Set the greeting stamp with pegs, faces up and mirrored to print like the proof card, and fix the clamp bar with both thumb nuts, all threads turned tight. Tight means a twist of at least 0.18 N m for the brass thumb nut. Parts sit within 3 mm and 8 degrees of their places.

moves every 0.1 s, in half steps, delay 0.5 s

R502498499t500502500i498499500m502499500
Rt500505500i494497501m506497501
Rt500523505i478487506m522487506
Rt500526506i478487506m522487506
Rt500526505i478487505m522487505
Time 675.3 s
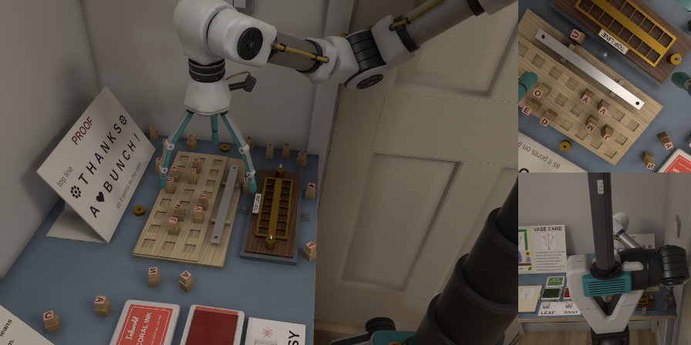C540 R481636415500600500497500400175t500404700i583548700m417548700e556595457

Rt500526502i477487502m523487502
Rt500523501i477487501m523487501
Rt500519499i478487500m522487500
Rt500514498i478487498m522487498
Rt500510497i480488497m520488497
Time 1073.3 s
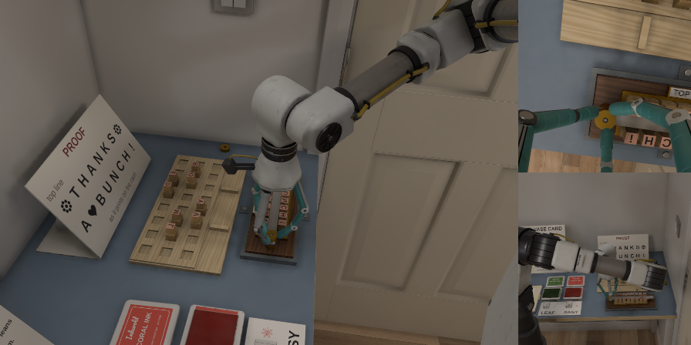C540 R512659394500600500549501587020t500485698i515504699m487511699e593560426

R502498499t500498500i501501500m498500500
Rt500498500i501502500m498501500
Rt500494500i504505500m496502500
Ri503505500m496501500
Rt500496501i502504500m497500500
Rt500498501i500503500m498499500
R500498497500494500500
R500498497500476500500
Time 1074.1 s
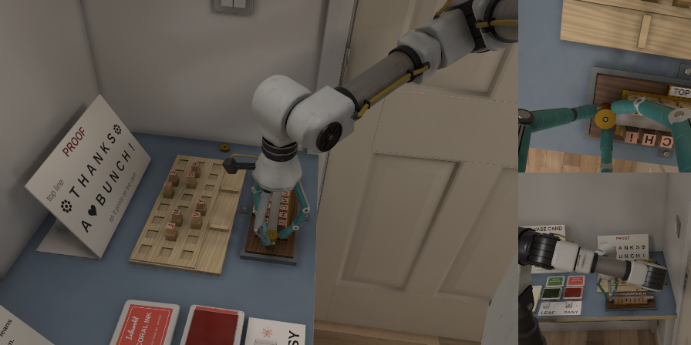C540 R512659394500600499549501587025t500482699i518506699m484512699e593560426

R500498497500452500500
R500498497500424500500e497484505
R500496497500410500500
R500496497500416500500
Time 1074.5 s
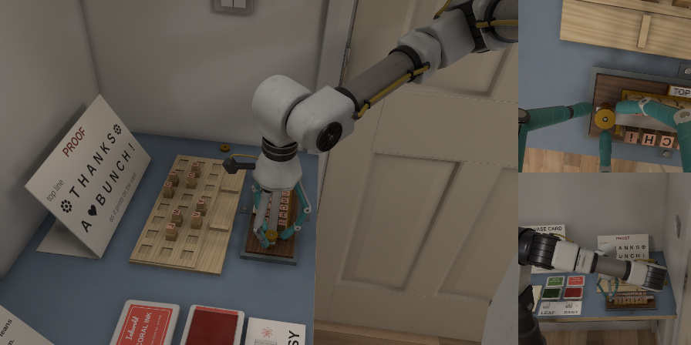C540 R512659394500600499549501587034t500477699i520511699m480512699e593560426

R500498497500438500500
R500498497500466500500
hold
hold
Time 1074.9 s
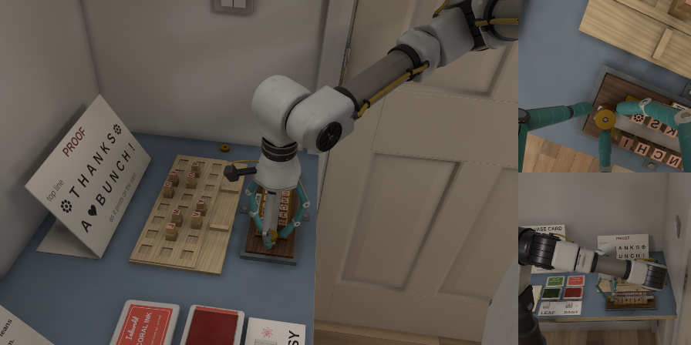C540 R512659394500600499519501598034t500477699i520512699m480512699e593559427

hold
Rt500502500i499499500m501499500
Rt500505500i496498500m504497500
hold
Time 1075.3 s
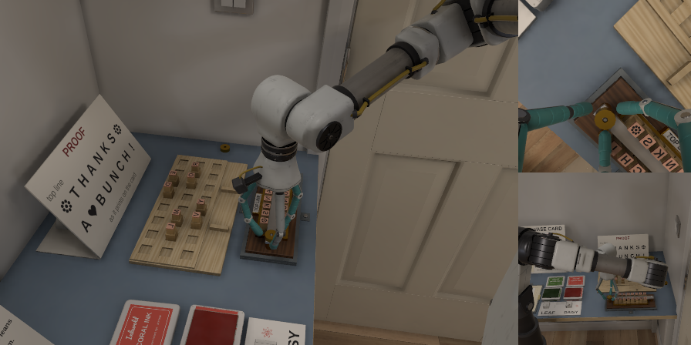C540 R512659394500600499484501599034t500477700i520512699m480512699e592558427

Rt500505500i496498500m504497500
Rt500505500i496498500m504498500
Rt500505500i497498500m501500500
Rt500501500i501500500
Rt500506497i492495497m509494496
Rt500514494i483490493m519488492
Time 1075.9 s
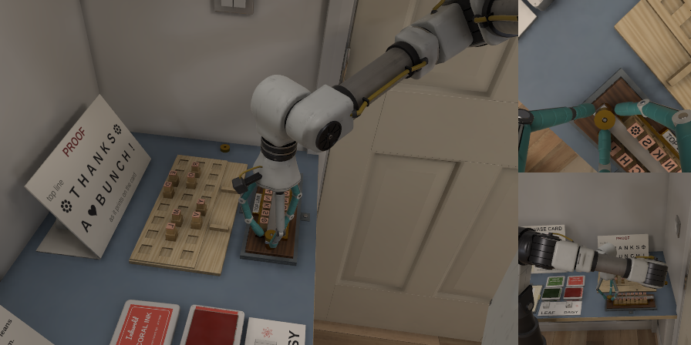C540 R512659394500600499484501599027t500481699i517510699m483510699e592558427

Rt500518493i478487491m524486490
Ri478489491
Ri478489491m524487490
Ri477489491m525486490
R502496499500506500500t500517494
R502496499500514500500i476489490m526486489
R502496499500522500500t500518494
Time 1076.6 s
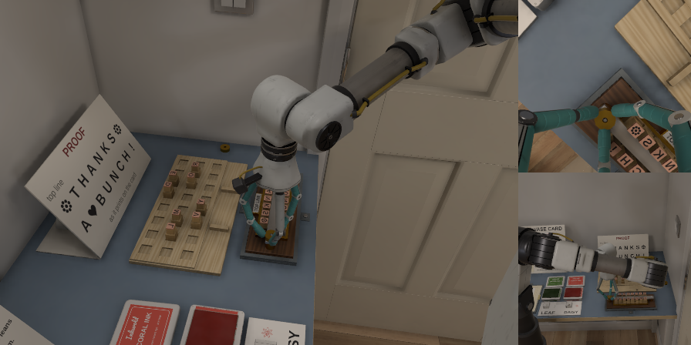C540 R512659394500600499484501599019t500486698i514507699m484509699e592558427

R500496497500524500500i474490490m526485489
R500496497501524502500
R500496497501524502500
R502496499500526500500t500518493i472492489m524482489
R502496499502526499500i471493489m523480489
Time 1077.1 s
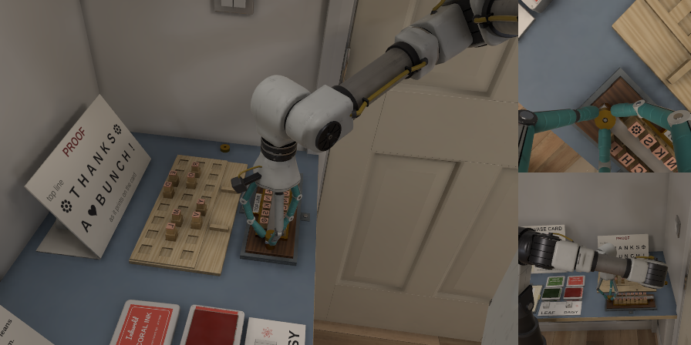C540 R512659394500600499491501600019t500486698i515506699m485509699e592558427

R502496499502526499500i470495489m521479489
R500496497500524500500
R500496497500526500500i469497489m520478489
R502496499500526500500
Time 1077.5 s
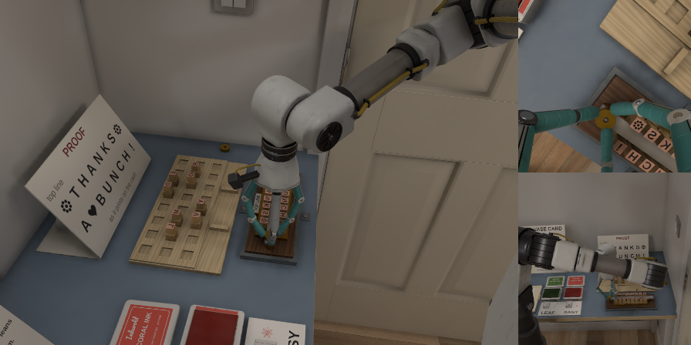C540 R512659394500600499503501600019t500486698i516505699m487511699e592559427

R502496499500526500500i468498489m520477489
R502496499500526500500
R502496499500526500500i467499488m519476489e504494502
R500496497500526500500
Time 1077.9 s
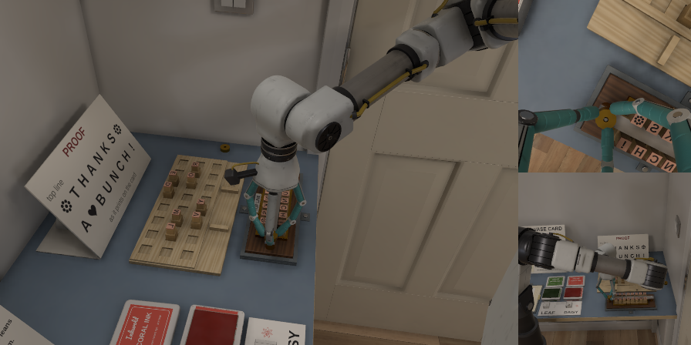C540 R512659394500600499518501598019t500486698i516505699m488511699e593559427

R500498497500526500500m518475489
R500498497500526500500m517473489
R503498497502520499500
Ri467499488m516471489
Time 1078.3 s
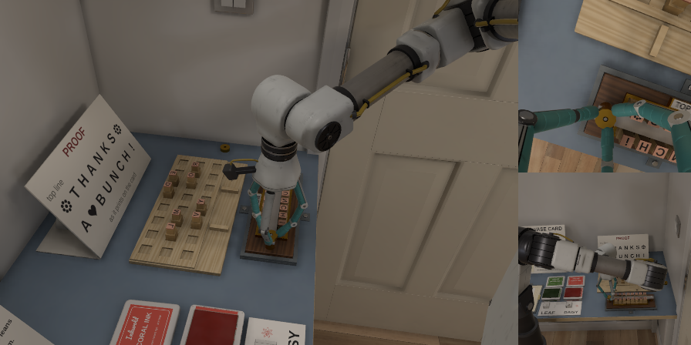C540 R512659394500600499535501594019t500486698i515507699m488511699e593560426

R502498499
Rt501517494i465499487m522486489
Rt500516494i470492487m518505495
Rt500511497i476492490
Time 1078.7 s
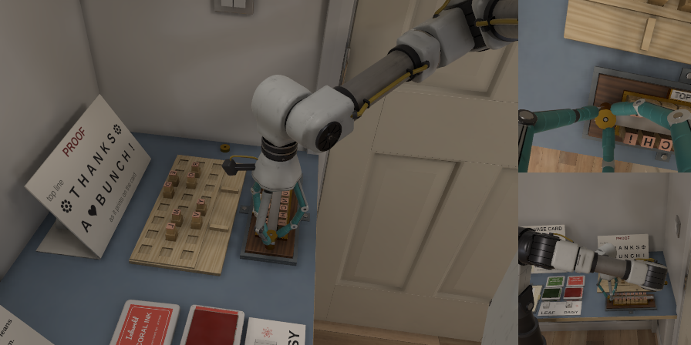C540 R512659394500600499546501589020t500485698i516506699m488512699e593560426

Rt500508498i482494493m512504498
Rt500502499i494498498m504501499
Rt500499500i501500500m500500499
Rt500498500i501501500m500501500
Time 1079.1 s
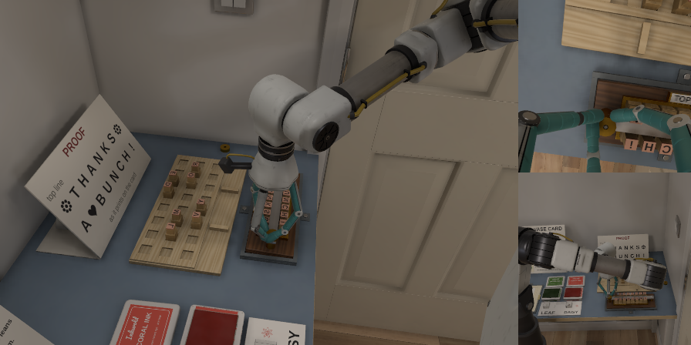C540 R510659394499600500549501587010t500493696i508510698m493488693e592560426

R512500498t500500499i500503500m500502500
Rt500500499i500503500m498502501
Rt500497499i504503500m493508502
R507500496t500492500i508503500m487514504
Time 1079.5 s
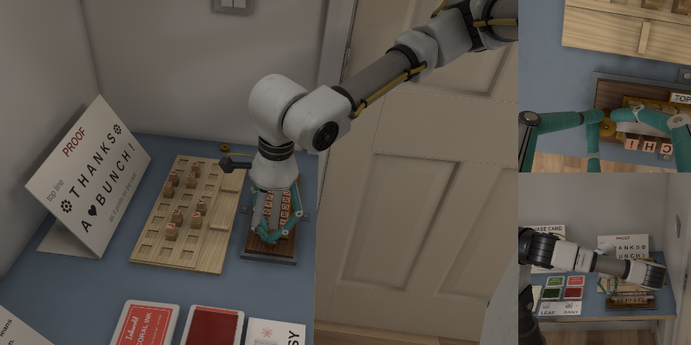C540 R510659394499600500549501587013t500490697i510509698m491487693e593560426

Rt500490502i509502501m483517506
Rt500491502i505499501m483520507
Rt500497502i503500501m497515503
Rt500501501i504500502m504508501
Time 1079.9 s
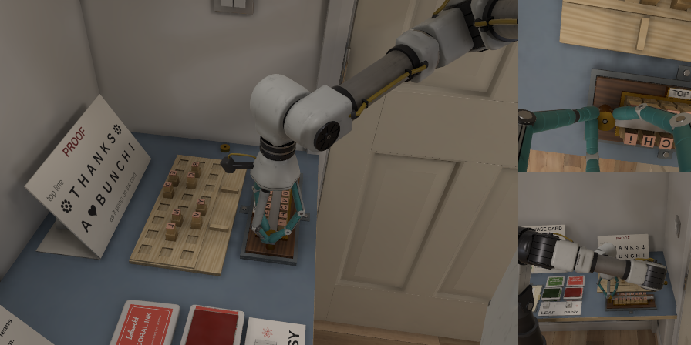C540 R511659394500600500550500587019t500486697i512512698m491487693e593560426

R499498496500496500500m506502500
R500498497500480500500t500501500i505500502
R500500497498460501500
R500500497498432501500i501500500
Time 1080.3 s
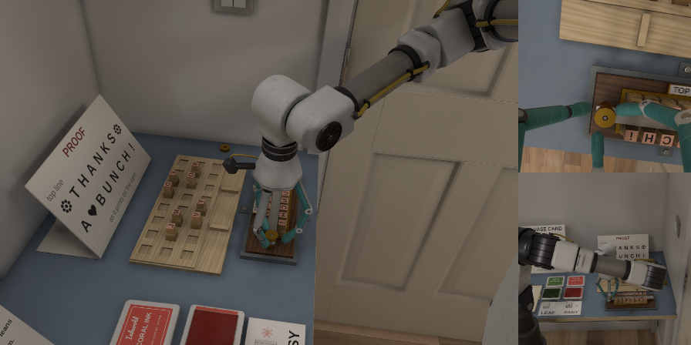C540 R512659394500600500550500587037t500475699i518512698m473507699e593560426

R500498497500412500500i499500499
R500498497500414500500i498500499e497486505
R500498497500430500500
R500496497500458500500
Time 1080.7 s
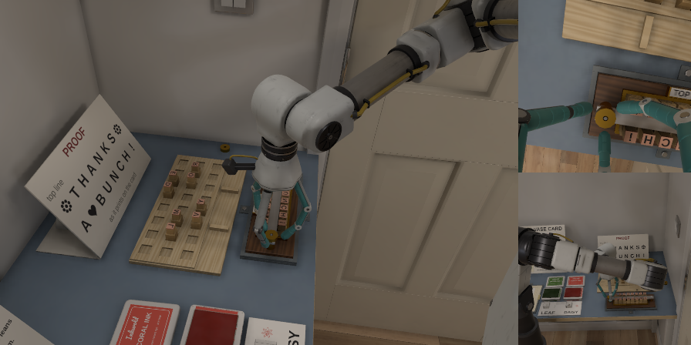C540 R512659394500600500544500590036t500476700i522512700m479512700e593560426

R502496496500480500500
hold
R500498497
hold
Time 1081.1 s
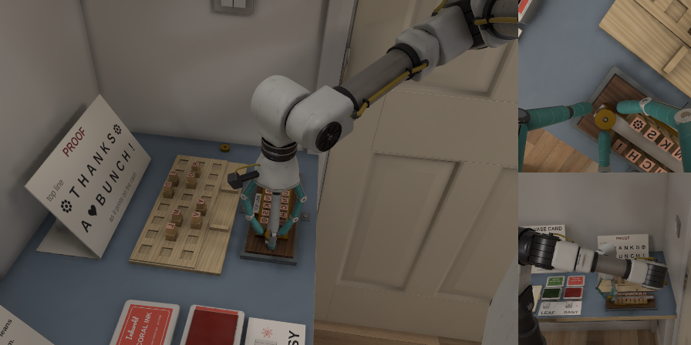C540 R512659394500600499492501600035t500476700i521512699m479512700e592558427

Rt500503500i498499500m503499500
R502498499t500505500i496498500m505498500
R503498497t500505500i496498500m505498500
Rt500505500i496498500m504497500
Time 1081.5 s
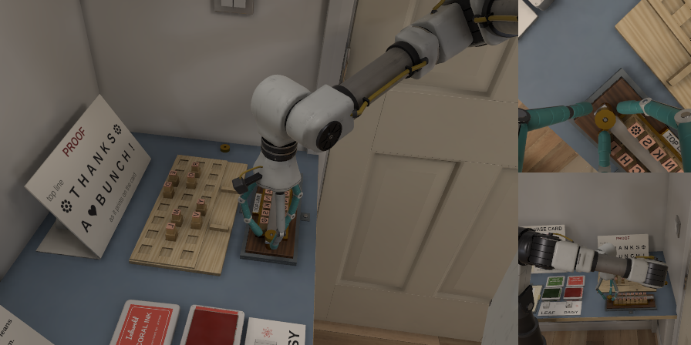C540 R512659394500600499484501599035t500476700i521512699m479512700e592558427

R503498497t500505500i496498500m504497500
R502498499500508500500t500505500i496498500m504497500
R502498499500516500500t500501500i499499500m502499500
R502498499500522500500t500508497i489494496m511494496
R502498499500524500500t500516493i480489491m520488491
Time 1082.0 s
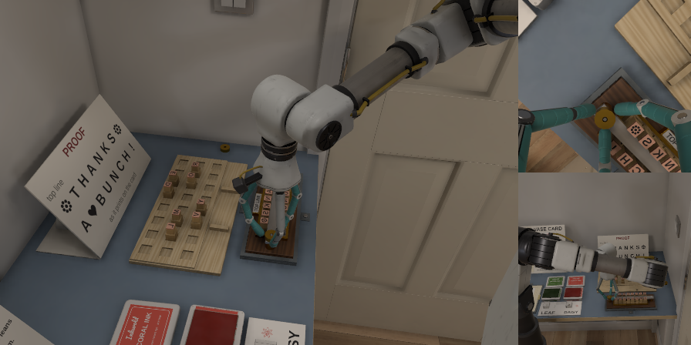C540 R512659394500600499484501599026t500482699i517510699m484510700e592558427

R500498497502526499500t500522491i473486488m525484488
R500498497503526500500t500520492
R500496497501526502500i473489489m523483489
R502496499500524500500t500519493i472491489m523482489
